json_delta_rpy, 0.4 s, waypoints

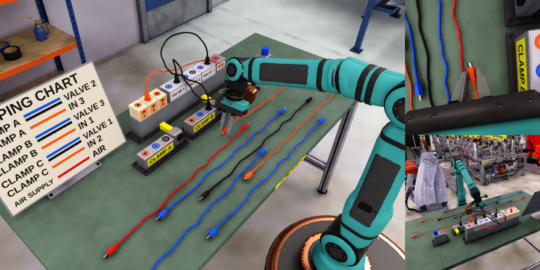R 570 78 52, -6 34 -94, 98 19 1, 17. Base. Camera -70 816 908, 53 -51 -67, -70 -72 0

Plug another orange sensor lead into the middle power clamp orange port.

{"arm": {"position": {"x": -35.8, "y": 12.6, "z": 36.3}, "rotation": {"roll": -18.7, "pitch": -3.2, "yaw": 22.2}, "grip": 0.00}, "base": {"forward": 0.1, "left": -0.1, "turn_left": 0.0}}
